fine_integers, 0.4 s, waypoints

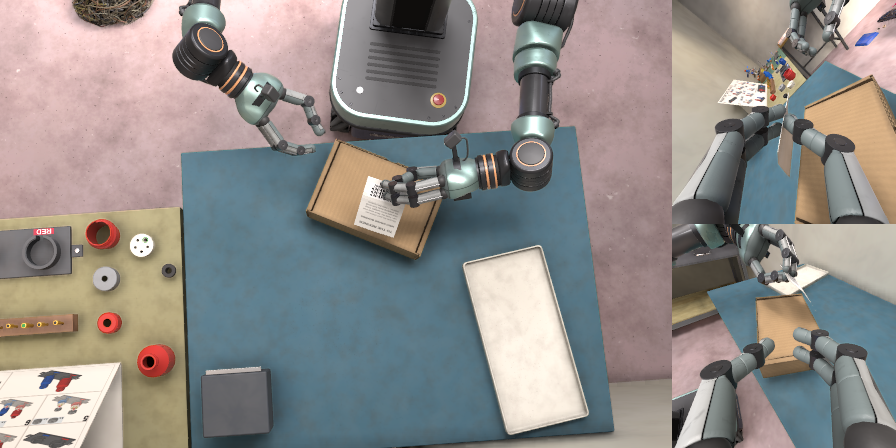R 531 -181 1032, 38 81 -45, 92 -39 6, 20, tips 0 -19 146, 12 18 147, -12 18 146. L 603 -31 1042, 25 -94 -21, -63 0 -77, 0, tips 0 7 144, 12 -6 146, -12 -7 146. Base. Camera 848 -91 2161, -15 -2 -99, -14 99 0
53133,-18124,103216,-18918,-12991,-12204,1992,0,-1913,14570,1151,1810,14660,-1151,1766,14643,60316,-3141,104174,10089,-20358,17935,0,0,666,14442,1151,-571,14572,-1151,-684,14600,0,0,0

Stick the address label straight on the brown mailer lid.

56458,-16086,101640,-18835,-13044,-12157,2041,0,-1942,14579,1151,1740,14713,-1152,1800,14653,58797,-3952,101086,9657,-20278,17499,0,0,-135,14064,1152,284,14185,-1152,-119,14361,11,-1,1
